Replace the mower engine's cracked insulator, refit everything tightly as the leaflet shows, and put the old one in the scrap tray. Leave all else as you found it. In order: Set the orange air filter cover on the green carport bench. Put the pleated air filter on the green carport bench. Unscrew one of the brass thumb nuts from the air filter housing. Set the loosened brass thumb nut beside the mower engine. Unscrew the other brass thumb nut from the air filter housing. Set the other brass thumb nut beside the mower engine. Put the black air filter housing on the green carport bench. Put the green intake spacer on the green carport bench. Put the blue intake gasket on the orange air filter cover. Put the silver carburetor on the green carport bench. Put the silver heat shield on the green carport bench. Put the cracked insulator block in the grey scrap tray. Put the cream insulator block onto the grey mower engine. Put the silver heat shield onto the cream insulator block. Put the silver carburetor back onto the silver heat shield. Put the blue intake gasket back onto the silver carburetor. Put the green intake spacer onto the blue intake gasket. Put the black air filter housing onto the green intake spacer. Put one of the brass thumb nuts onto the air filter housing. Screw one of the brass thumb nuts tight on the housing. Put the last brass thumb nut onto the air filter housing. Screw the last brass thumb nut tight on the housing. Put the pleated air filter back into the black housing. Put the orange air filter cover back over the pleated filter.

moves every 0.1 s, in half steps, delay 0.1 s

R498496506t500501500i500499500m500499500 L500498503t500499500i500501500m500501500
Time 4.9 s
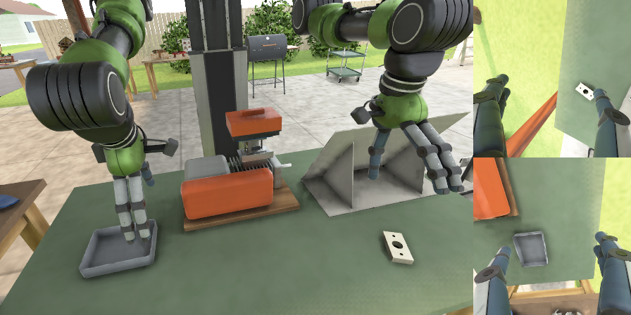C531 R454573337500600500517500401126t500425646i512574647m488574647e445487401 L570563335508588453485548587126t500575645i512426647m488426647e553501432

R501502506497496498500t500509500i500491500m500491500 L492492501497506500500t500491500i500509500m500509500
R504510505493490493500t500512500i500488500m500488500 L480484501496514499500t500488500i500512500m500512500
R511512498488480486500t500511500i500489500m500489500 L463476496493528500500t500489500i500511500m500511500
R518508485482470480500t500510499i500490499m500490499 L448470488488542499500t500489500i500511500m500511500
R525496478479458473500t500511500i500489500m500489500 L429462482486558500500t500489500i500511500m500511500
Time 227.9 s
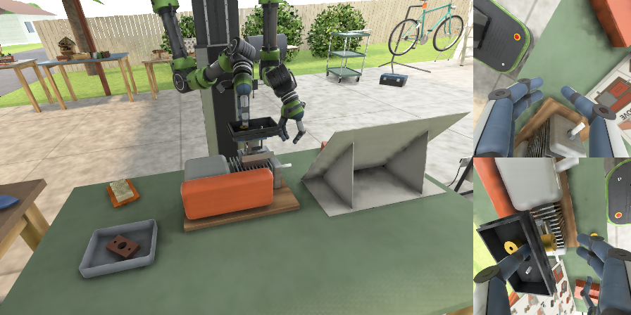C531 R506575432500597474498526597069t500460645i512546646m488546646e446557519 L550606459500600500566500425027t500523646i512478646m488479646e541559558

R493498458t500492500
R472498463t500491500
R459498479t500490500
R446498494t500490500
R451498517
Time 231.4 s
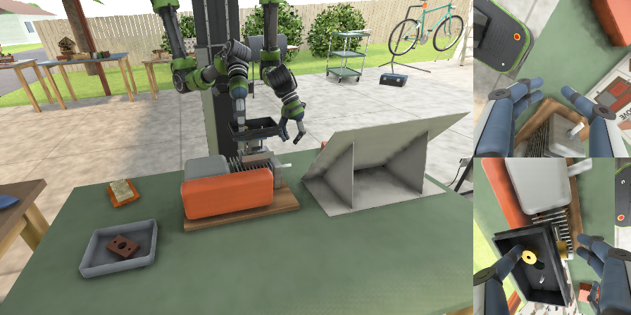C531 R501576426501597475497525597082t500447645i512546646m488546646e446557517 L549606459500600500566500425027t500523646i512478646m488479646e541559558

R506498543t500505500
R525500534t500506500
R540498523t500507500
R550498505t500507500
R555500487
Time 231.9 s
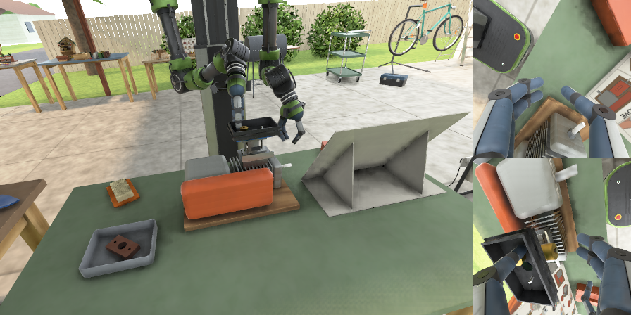C531 R500576433499597474500526597076t500453645i512546646m488546646e443557521 L549605459500600500566500425027t500523646i512478646m488479646e541559558

R543502469
R521500459t500496500
R495498458t500492501
R475500463t500491501
R471498475t500490501
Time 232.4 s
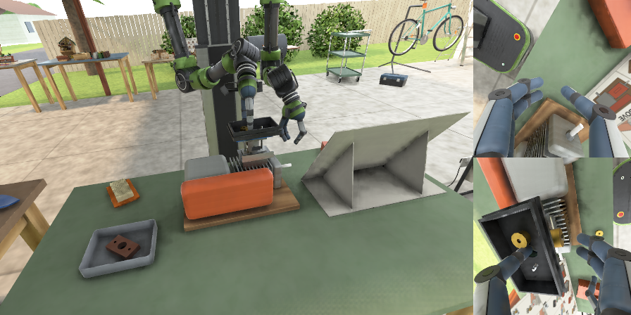C531 R508576428500597475497525597069t500459645i512546646m488546646e449556516 L550606459500600500566500425027t500523646i512478646m488479646e541559558

Rt500491500
Rt500495499
hold
R497498500t500501500
Rt500503500
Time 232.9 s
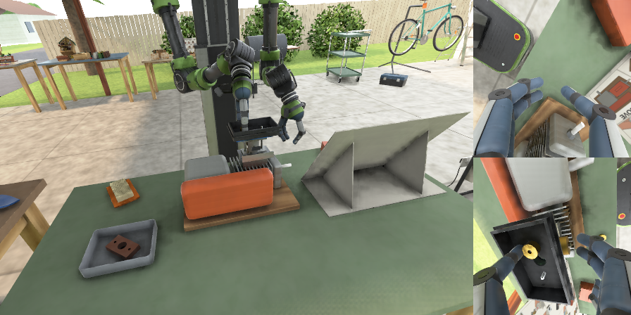C531 R504576425500597475497525597080t500449645i512546646m488546646e448556515 L549606459500600500566500425027t500523646i512478646m488479646e541559558

Rt500504500
Rt500504500
Rt500504500
R502498501
Rt500504500
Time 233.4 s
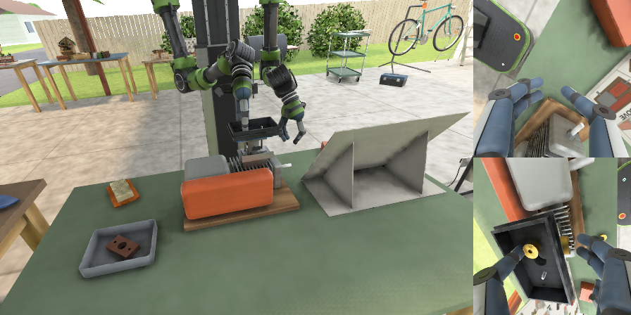C531 R504576425500597474497526597077t500451645i512546646m488546646e448556515 L550606459500600500566500425027t500523646i512478646m488479646e541559558

hold
hold
hold
R495500504t500503501
R491500506
R487500508t500504501
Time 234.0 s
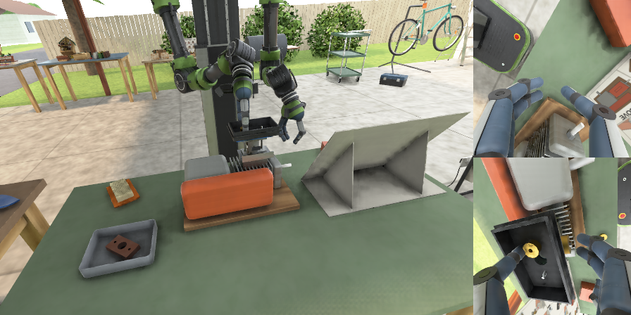C531 R504576425500597474497526597076t500452646i512546646m488546646e448556515 L550606459500600500566500425027t500523646i512478646m488479646e541559558

R484500509
R483500507t500505500
R480500508
R481498513t500507500
R481498516
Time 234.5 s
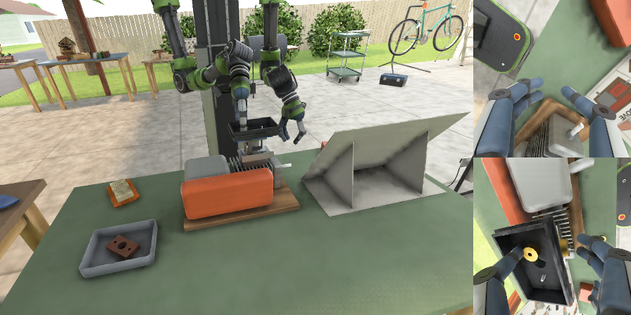C531 R502576425501597474497526597078t500450646i512546646m488546646e447556516 L550606459500600500566500425027t500523646i512478646m488479646e541559558

R485498519t500508499
R486498520t500509499
R491498520t500511499
R497498522
R502498521t500509500
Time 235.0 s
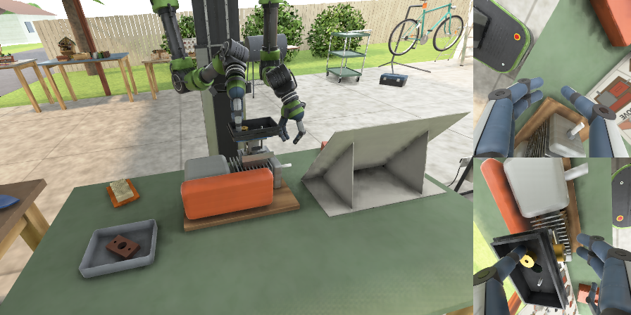C531 R499576428500597475498525597077t500452645i512546646m488546646e444557518 L549606459500600500566500425027t500523646i512478646m488479646e541559558

R505500521t500509500
R507500522
R510498521t500510500
R515498520
R517498517
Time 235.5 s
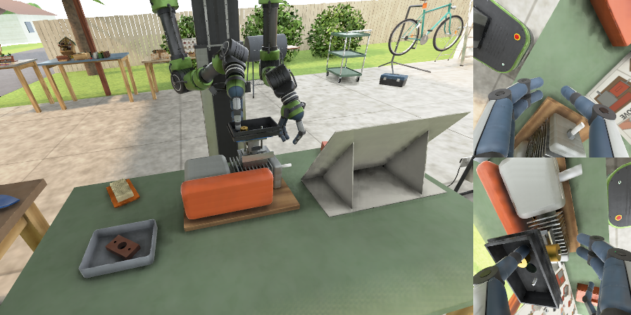C531 R499576431500597475499525597072t500457645i512546646m488546646e443557520 L549606459500600500566500425027t500523646i512478646m488479646e541559558

R518498513t500502500
R516500509t500497501
R513500506t500493501
R512498504t500493500
R513498502t500492500
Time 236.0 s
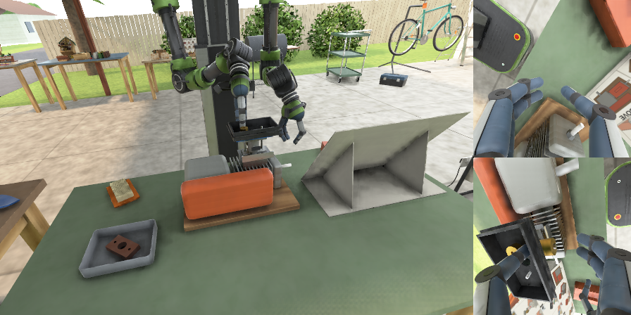C531 R503576433500597474498526597070t500459646i512546646m488546646e444557520 L550606459500600500566500425027t500523646i512478646m488479646e541559558

R516498499t500492500
R518498495t500492500
R517498493t500491499
R515498489t500490499
R512498486t500488499
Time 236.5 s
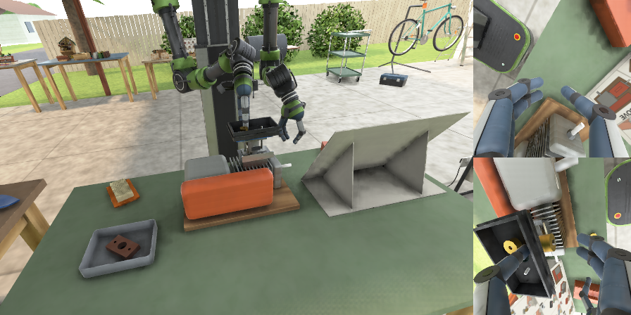C531 R505576433500597475498525597070t500458645i512546646m488546646e446557519 L550606459500600500566500425027t500523646i512478646m488479646e541559558

R510498482t500487500
R507498483t500487500
R504494483t500486500
R502490487501500498500t500485499
R497486491503500500500t500485499
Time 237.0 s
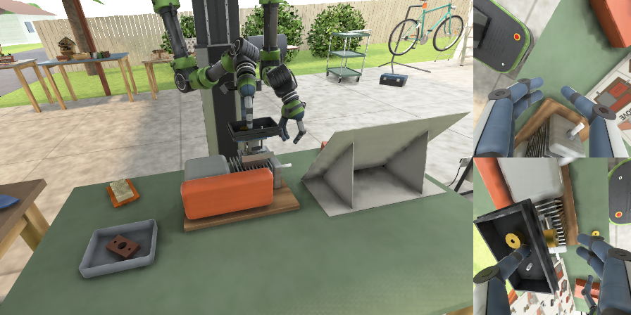C531 R508576431500597475497525597073t500455646i512546646m488546646e448556517 L550606459500600500566500425027t500523646i512478646m488479646e541559558

R495484497506500499500
R496482499t500496499
R496482502504500501500t500501500
R498482503506500499500t500507501
R499482502507500500500t500509501
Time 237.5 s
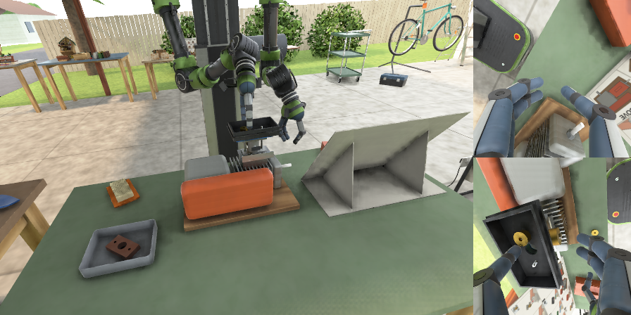C531 R507573430501597477497523597085t500443645i512546646m488546646e449556515 L550606459500600500566500425027t500523646i512478646m488479646e541559558

R500484500510502500500t500508501
R500482500510500500500
R498482499510500500500
R497482500510500500500
R497482500509500501500
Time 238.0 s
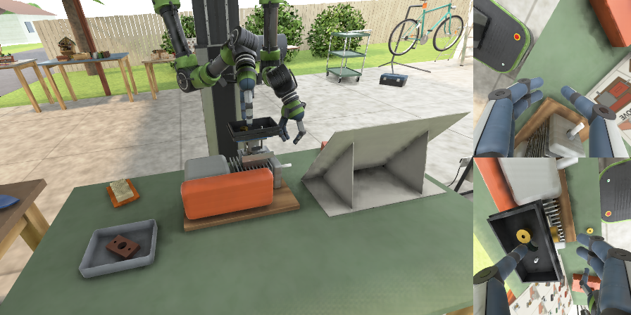C531 R508570430501599484497516599077t500452646i512546646m488546646e452555512 L550606459500600500566500425027t500523646i512478646m488479646e541559558

R499482502510500500500
R499484502512500501500
R500484500514500500500
R498482499519500501500
R498482499519500501500
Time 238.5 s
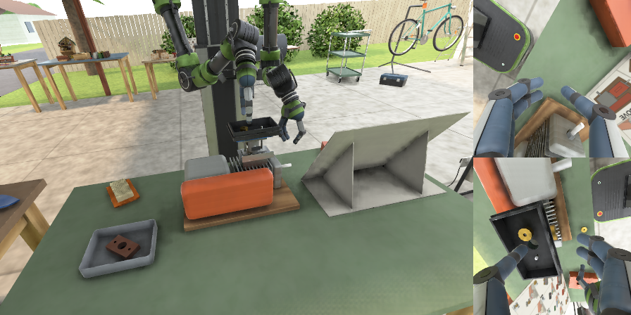C531 R508567430500600492497508600076t500452646i512546646m488546646e454553508 L550606459500600500566500425027t500523646i512478646m488479646e541559558

R498486499516500501500
hold
hold
hold
hold
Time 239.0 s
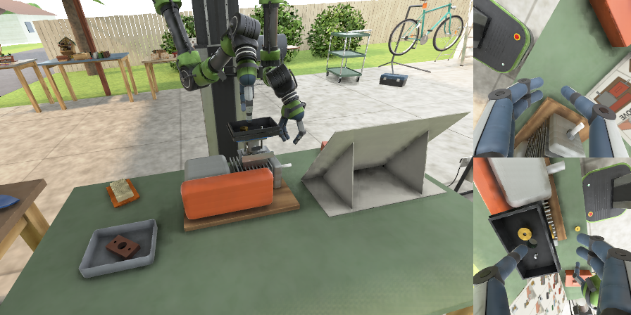C531 R508565430500600500497500600076t500452646i512546646m488546646e457551504 L550606459500600500566500425027t500523646i512478646m488479646e541559558

hold
hold
R498498503
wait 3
R495500494500496500500t500501500i500498500m500498500 L482488502
R493500485500490500500t500509500i500490500m500490500 L461480500
R492500477498484499500t500511500i500488500m500488500 L430478500
R489500473500480497500t500511500i500488500m500488500 L405488500
R489500470498478499500t500512500i500488500m500488500 L391506499
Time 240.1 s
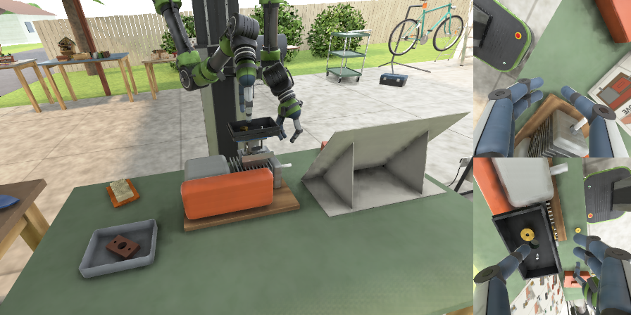C531 R507565428500600500493500600062t500459646i512539646m488538647e457551503 L545604459500600500566500425027t500523646i512478646m488479646e541559558

R488500468500476500500t500512500i500488500m500488500 L388526500
R490498466500476500500t500513500i500489500m500489500 L401550502
R490498466498476499500t500504499i500497500m500497500 L421568501
R490498469498478499500t500503500i500498500m500498500 L448572501
R491500474498480499500t500504499i500497500m500497500 L472564502
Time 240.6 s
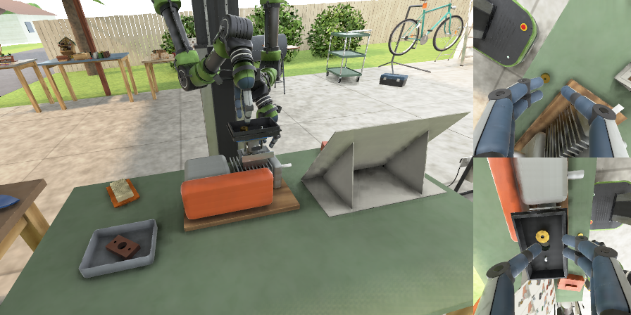C531 R505565421500600500477500597031t500475646i512523647m488523647e456550500 L525609459500600500566500425027t500523646i512478646m488479646e541559553

R494500481500486500500t500510497i500493498m500493498 L486542502
R495500487500490500500t500502500i500498500m500498500
R497498493500494500500
hold
hold
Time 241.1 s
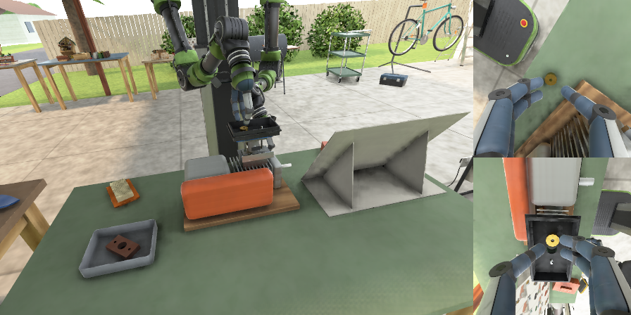C531 R504565417500600500468500595023t500480645i512520646m488520646e455549497 L521618459500600500566500425027t500523646i512478646m488479646e541559552

hold
R499512502 L500516503
R500524503 L500532503
R500534503 L500542503
R500534503 L500542500
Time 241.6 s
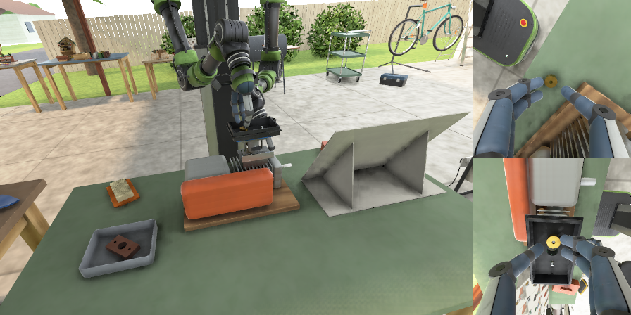C531 R504567417500600500467500594025t500478645i512521646m488521647e455549498 L521621459500600500566500425027t500523646i512478646m488479646e541559552

R498526503 L499538502
L499532502
L499522502
R499502502
hold
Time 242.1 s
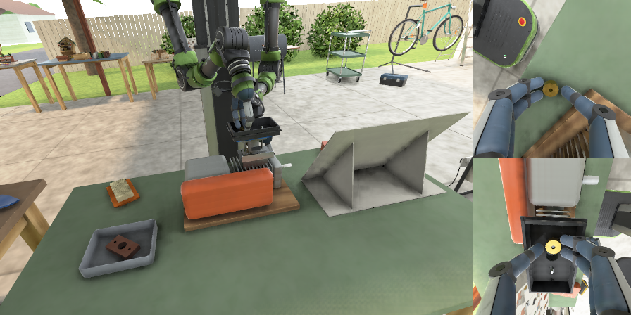C531 R504571417500600500467500594025t500478645i512521646m488520646e454550499 L521628459500600500566500425027t500523646i512478646m488479646e541559552

hold
Rm500501500
hold
Rt500504500i500496500m500497500
Rt500505500i500495500m500496500
Rt500505500
Rt500505500i500495500m500499500
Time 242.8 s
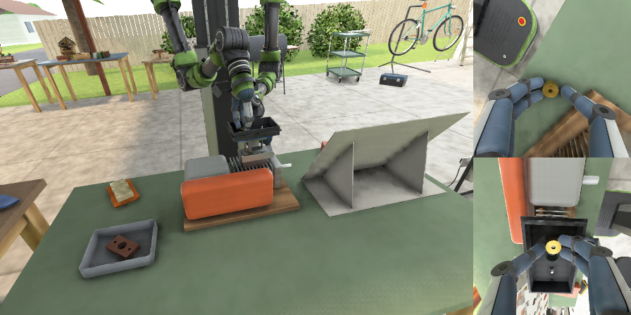C531 R504571417500600500467500594019t500482646i512517647m488518646e454550499 L521628459500600500566500425027t500523646i512478646m488479646e541559551

Rt500500499i500495500m500501500
Rt500506498i500496499m500496499
Rt500519491i500487494m500486495
Rt500529484i500478489m500477490
Rt500529484i500478489m500477490
Ri500478489
Rt500528484i500476488m500475489
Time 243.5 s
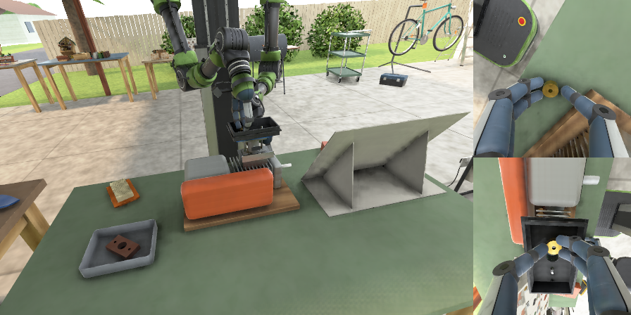C531 R504571417500600500467500594012t500486644i512515646m488517646e454550499 L521628459500600500566500425027t500523646i512478646m488479646e541559551

Rt500522487i500477489m500478490
Rt500523487
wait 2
R499504502501510498500
R499504502501522498500
R499504502502540501500
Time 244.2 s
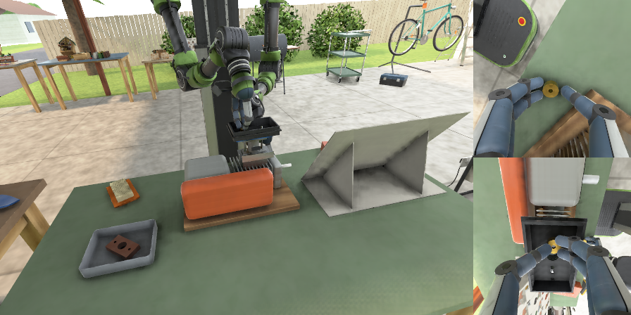C531 R504571417501600499470501595006t500491642i512513645m488515645e454550499 L521628459500600500566500425027t500523646i512478646m488479646e541559551

R499504502502554501500
R499504502502564501500
R499504502500570500500
R499504502500574500500
R496504502500576500500
